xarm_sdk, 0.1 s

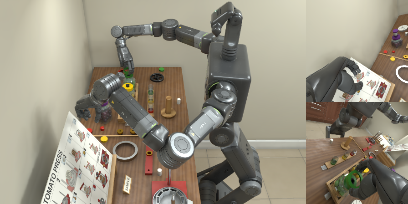R 513 -322 174, 0 0 -100, -56 83 0, 52, tips 15 14 125, 23 80 125, 5 81 125, -10 42 56, -22 41 51. L 498 349 388, 0 0 -100, -94 34 0, 26, tips 14 -26 124, 24 -67 125, 6 -67 125, -10 -40 66, -22 -39 60. Base. Camera 132 1196 1191, 12 -77 -63, -99 -15 0
right.set_servo_cartesian([512.6, -321.7, 174.2, 179.8, 0.0, -145.9])
right.set_gripper_position(459)
right.move_thumb(15.0, 13.6, 124.5)
right.move_index(23.5, 80.1, 125.5)
right.move_middle(5.5, 80.7, 125.2)
right.move_ring(-9.8, 42.0, 56.1)
right.move_little(-21.7, 40.9, 51.4)
left.set_servo_cartesian([498.4, 349.0, 387.7, 179.8, 0.0, -109.8])
left.set_gripper_position(227)
left.move_thumb(14.4, -26.4, 124.2)
left.move_index(23.7, -66.9, 125.4)
left.move_middle(6.2, -67.2, 125.2)
left.move_ring(-10.2, -39.9, 65.9)
left.move_little(-21.6, -38.7, 59.5)
base.move(0.0, 0.0, 0.0)

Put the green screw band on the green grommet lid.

right.set_servo_cartesian([512.9, -321.5, 165.8, 179.9, 0.0, -145.9])
right.set_gripper_position(330)
right.move_thumb(16.0, 47.6, 116.5)
right.move_index(22.0, 62.6, 122.6)
right.move_middle(6.5, 62.7, 121.3)
right.move_ring(-10.8, 43.0, 55.1)
right.move_little(-21.7, 41.9, 50.5)
left.set_servo_cartesian([498.3, 348.8, 387.8, 179.8, 0.0, -109.8])
left.set_gripper_position(232)
left.move_thumb(14.6, -26.2, 124.2)
left.move_index(23.7, -67.0, 125.4)
left.move_middle(6.2, -67.1, 125.3)
left.move_ring(-10.2, -39.8, 65.9)
left.move_little(-21.3, -38.7, 59.5)
